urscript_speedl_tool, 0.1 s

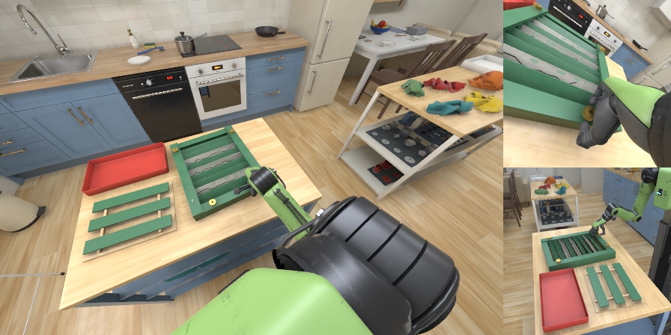R -1 610 375, 0 100 0, -20 0 98, 24, tips 16 20 106, 16 75 108, 7 43 72, -10 41 63. Base. Head -35 52. Camera 650, 0 79 62, 100 0 0

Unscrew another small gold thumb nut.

speedl(in_tool([0.000, 0.000, 0.000, 0.00, 0.00, 0.00]), a=5)
rq_move(193)
set_thumb([0.000, 0.000, 0.000])
set_index([0.001, -0.012, 0.005])
set_middle([0.000, 0.000, 0.000])
set_ring([0.000, 0.000, 0.000])
set_base([0.000, 0.000, 0.00])
set_head([0.00, 0.00])
